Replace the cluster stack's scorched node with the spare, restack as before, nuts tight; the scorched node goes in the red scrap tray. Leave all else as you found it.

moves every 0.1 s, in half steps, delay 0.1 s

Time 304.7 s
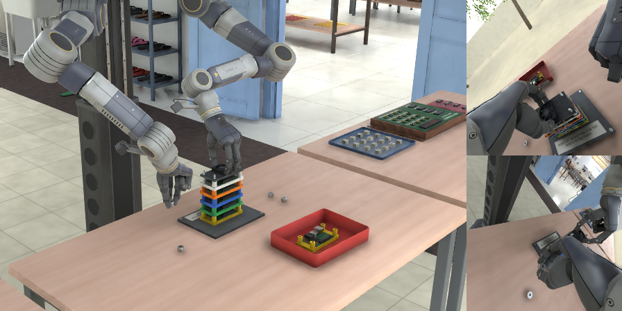C521 R461691655501600500527500596008t515535623i523558625m505558625r490543556l478542551e398591630 L493681690500600500427500569035t516478624i524429625m506428625r490457556l478458551e533625760

hold
hold
Rt501515495i499491497m500492497 Lt501489498i499506499m500505499
Rt501513496i499492497m500493497 Lt501500500i500499500m500501500
Rt500512496 Lt500501500i500498500m500499500
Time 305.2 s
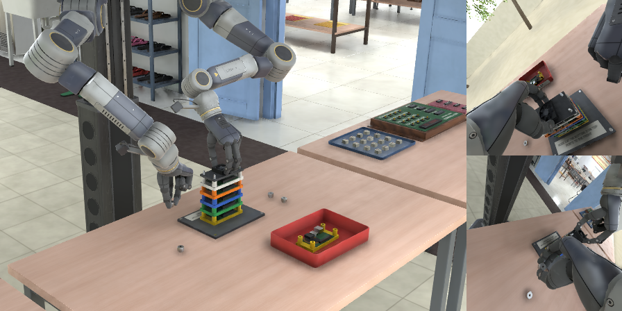C521 R461691656501600500527500596008t515535623i524558625m505558625r490543556l478542551e398591630 L493681690500600500427500569036t515479624i524428626m506428625r490457556l478458551e533625760

Rt500512496i498493497m500494497 L499498501t500502500i500497500m500497500
Rt500512496i498494498 L499496501t500503500i500497500m500496500
R500496503499498501500t501511496 L500492503t500505500i500495500m500495500r500501502l500501501
R503490509499482501500 L501476504t500504500m500497500r500503503l501503503e509486497
R510482516500458500500t501511497i499494498m500495498 L506460506t500502500r500502506l500501504e514480497
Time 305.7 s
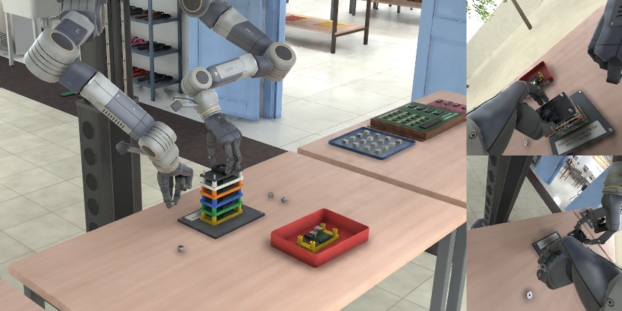C521 R461691656500600500527500596009t514535624i523558625m506558625r490543556l478542551e399590630 L493680689500600500427500569044t515483625i524424626m507423625r490458556l478458551e533625760

R518472524500432500500 L517450515500502500500r500501504l501501503e520478512
R522462532499412501500t501510497 L531450526500504500500r500500503l500499504e528474532
R523458536499402501500 L550464541500504500500r500500502e534470562
R525458537500398500500 L567480552499506501500r500500502e536466593
R523458539500396500500 L575494561499508501500r500500502l500500501e533456612
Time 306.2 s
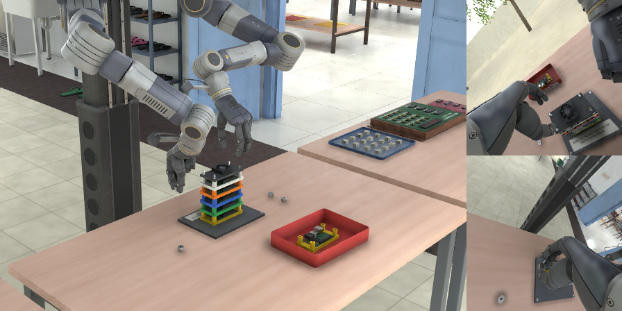C521 R466682663500600499452501588009t515534624i523558625m506558625r490543556l478542551e419586632 L502668696500600500429500571048t515485625i524422626m507422625r490460563l478460557e539618767

R523460539499396501500 L581502564500508500500r500500502
R525464540499396501500 L582506565500508500500r500500502
R526470539499396501500 L583510564500508500500l501501502e499444620
R525476540499398501500 L583512564500508500500e489438604
R526484542500398500500 L582514563501508499500l501501501e484438593
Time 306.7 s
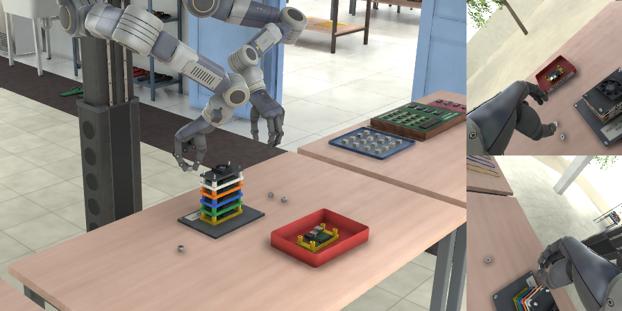C521 R473673672500600499401500517009t515534624i523558625m506558625r490543556l478542551e445579643 L522669711499600499435500576048t515485625i524422626m507422625r490460566l478460559e543605800

R527490543500402500500 L581516561500508500500e480438577
R526498542500410500500 L578516558500508500500e480440566
R522508534500426500500 L568512551499508499500e484448541
R515518524500446500500 L554508542499506499500
R505526511500470500500 L539506529500504500500
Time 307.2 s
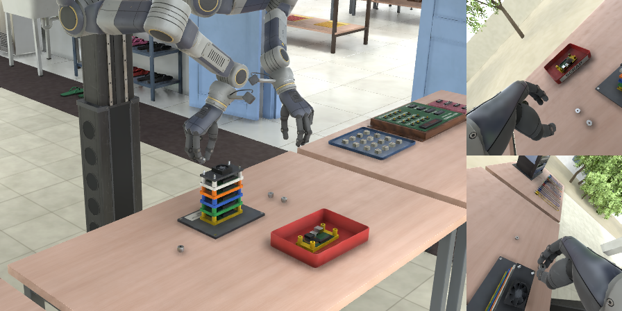C521 R480671683500600500424500435009t515534624i523558625m506558625r490543556l478542551e460575658 L545674728500600500441500581048t515485625i524422626m507422625r490460566l479461560e538589820

R500526503500488500500 L525504518
R497516500 L510502507
hold
hold
hold
R497500500 L497498500
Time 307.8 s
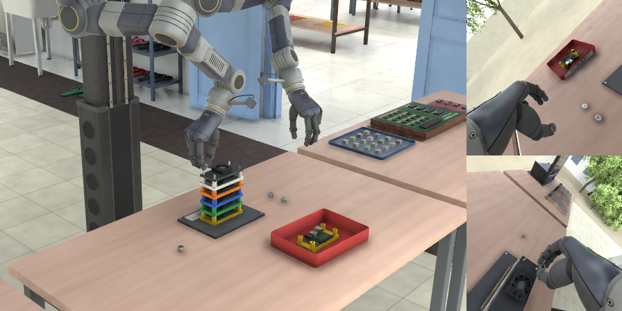C521 R482676685500600499434499425009t515534624i523558625m506558625r490543556l478542551e463578661 L551675732500600500442500582048t515485625i524422626m507422625r490460566l479461560e537584822

hold
R496500498 L496498498
R494500497 L494498497
L494498497500502500500
hold
hold
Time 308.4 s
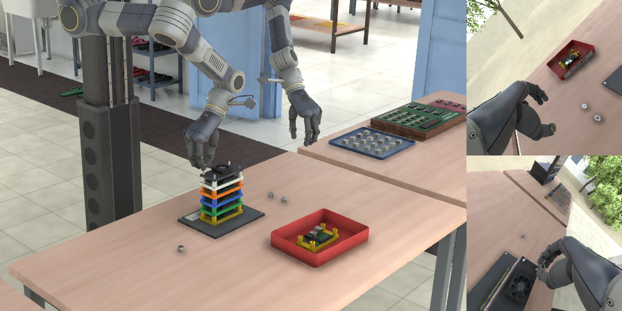C521 R481677684500600500434500425009t515534624i523558625m506558625r490543556l478542551e463578661 L551675732500600500443500582048t515485625i524422626m507422625r490460566l479461560e537584822

hold
L496502501500496500500
L493510501503490503500e504512493
L487520501506480506500e509522483
L480530502507470507500e509536480
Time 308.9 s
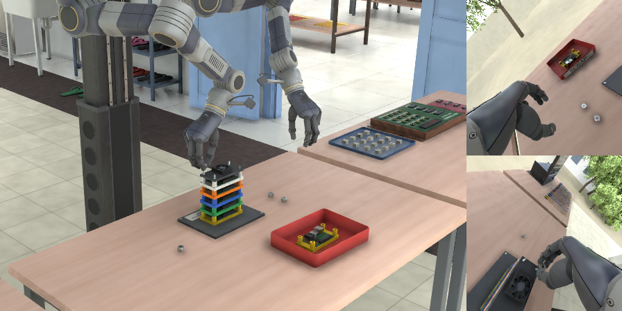C521 R481677684500600499434500425009t515534624i523558625m506558625r490543556l478542551e463578661 L550676732499600500440499580048t515485625i524422626m507422625r490460566l479461560e538585822

L474534502507460507500e509548475
L473534504508454506500e508556470
L473532504507448502500e506560466
L473528504504446499500e504560463
L473520506503446494500e499560462
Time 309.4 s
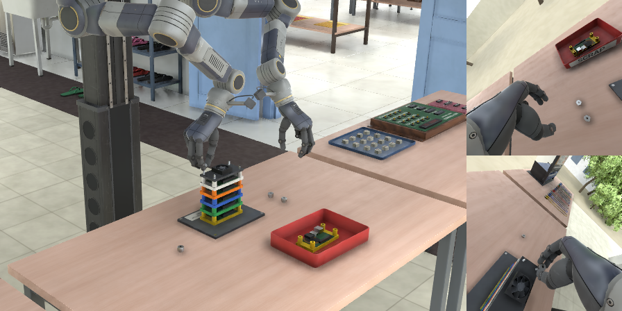C521 R481677684500600500434500425009t515534624i523558625m506558625r490543556l478542551e463578661 L545685733492600505415490551048t515485625i524422626m507422625r490460566l479461560e539598815

L476514507500448492500e497556465
L477508505497454489500e495550466
L481502507497462489500e494542473
L484500507497472491500e493530481
L490498504497484494500
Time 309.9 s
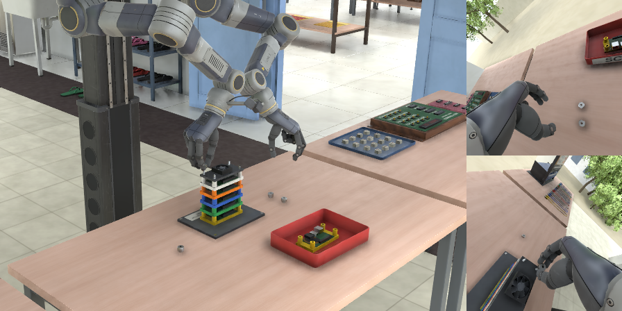C521 R481677684500600500434500425009t515534624i523558625m506558625r490543556l478542551e463578661 L539689735498600501400498508048t515485625i524421626m507422625r490460566l479461560e538613807

L496498501500494497500
hold
L497500500
hold
L496500498t500496500i500504500m500504500
R499500501 L492510494t500488500i500512500m500512500
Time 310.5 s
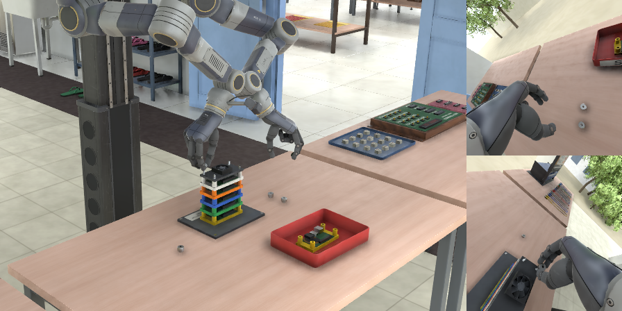C521 R481677684500600500434500425009t515534624i523558625m506558625r490543556l478542551e463578661 L538689735500600500400500501048t515485625i524421626m507422625r490460566l479461560e537615805

R499502501 L485526487t500496500i500502500m500502500
R499504501 L476544478t500499500i500502500m500502500
R499506499 L470556471t500496500i500505500m500504500e488542459
R499506499 L470556471t500495500i500506500e487538457
R497504500 L474548475t500495500i500504500e485534464
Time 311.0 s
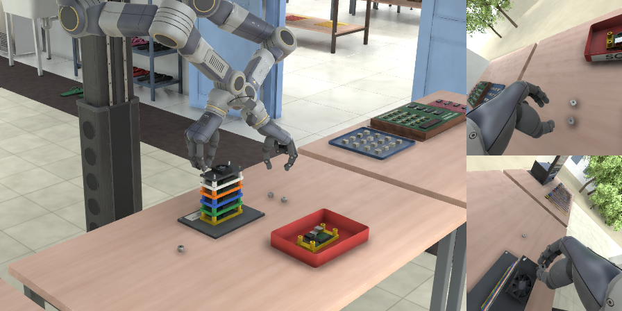C521 R482678685500600499434500425009t515534624i523558625m506558625r490543556l478542551e463579661 L534698730500600500400500501033t515478625i524429626m507430626r490460566l479461560e535622799

L479536481t500495499i500504499m500503499e488526476
L485524487t500498500i500501500m500501500
L492512494
Li500499500m500499500
hold
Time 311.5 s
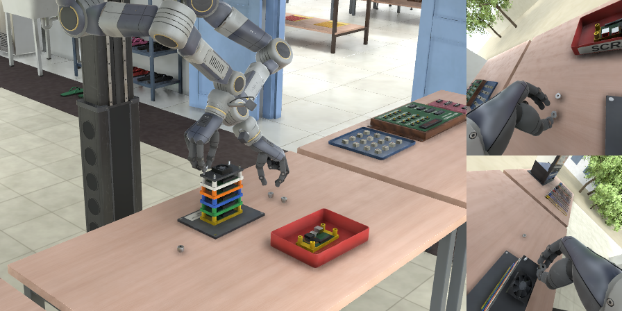C521 R482678685500600499434499425009t515534624i523558625m506558625r490543556l478542551e463579662 L530707726500600500400500501023t515472625i524434626m507434625r490460566l479461560e532628793

hold
R497502500 L497510500
R499500499 L497522500
L497530500
R499502501 L499534499
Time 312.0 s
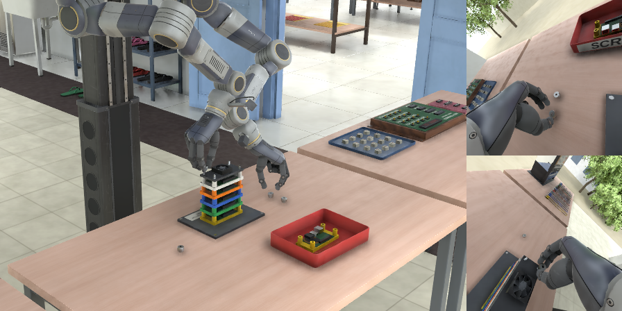C521 R482678684500600499434499425009t515534624i523558625m506558625r490543556l478542551e463579661 L530711726500600500400500501024t515472625i524434625m507434625r490460566l479461560e532629792

R497502503 L500528500
R496500504 L497518500
R494500503 L497508500
R493502501
R493502498
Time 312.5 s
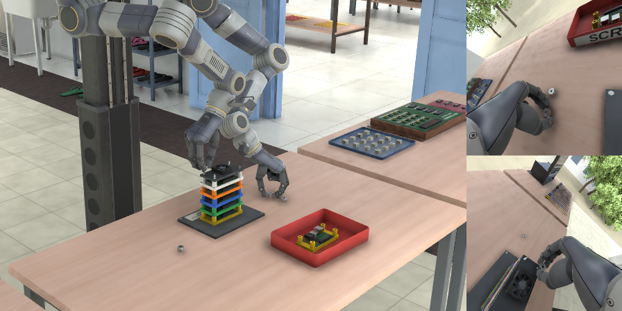C521 R482678685500600499434500425009t515534624i523558625m506558625r490543556l478542551e463579662 L530716726500600500400500501024t515472625i524434625m507434625r490460566l479461560e530632791

R494500497
R496500496
R499502496
R501500499
R501498501
